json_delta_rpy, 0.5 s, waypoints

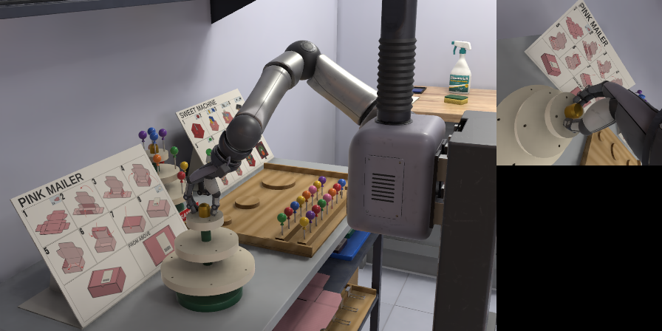R 423 89 207, 0 0 -100, 100 -2 0, 32, tips 12 17 104, 20 61 105, 5 62 105, -8 34 55. Base. Camera -163 1025 676, 43 -84 -32, -90 -44 -3

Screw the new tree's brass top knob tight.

{"arm": {"position": {"x": 0.6, "y": 0.5, "z": 0.1}, "rotation": {"roll": 0.1, "pitch": 0.1, "yaw": -2.9}, "grip": 0.27, "thumb": {"thumb_x": 0.7, "thumb_y": 2.9, "thumb_z": -0.3}, "index": {"index_x": 0.1, "index_y": -7.6, "index_z": 0.6}, "middle": {"middle_x": 0.0, "middle_y": -5.7, "middle_z": -0.1}, "ring": {"ring_x": 0.0, "ring_y": 0.0, "ring_z": 1.0}}}
